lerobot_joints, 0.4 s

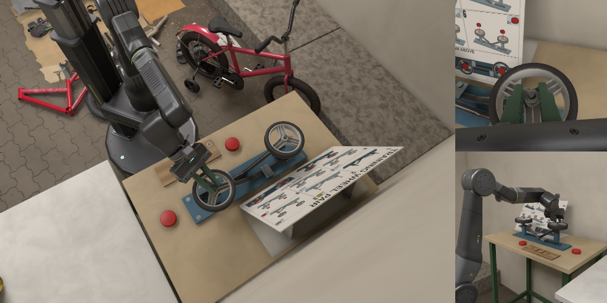R joints 38 23 69 26 40 146, 574 -390 163, 76 -23 -60, -28 -96 0, 19. Torso joints 242. Camera 688 -628 964, -13 40 -91, 93 36 3
{"j1.pos": 37.7, "j2.pos": 22.8, "j3.pos": 69.0, "j4.pos": 26.4, "j5.pos": 40.3, "j6.pos": 146.1, "grip.pos": 17, "t1.pos": 242.4}

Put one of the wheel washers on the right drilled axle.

{"j1.pos": 37.7, "j2.pos": 23.1, "j3.pos": 69.7, "j4.pos": 26.9, "j5.pos": 39.5, "j6.pos": 145.3, "grip.pos": 15, "t1.pos": 242.4}
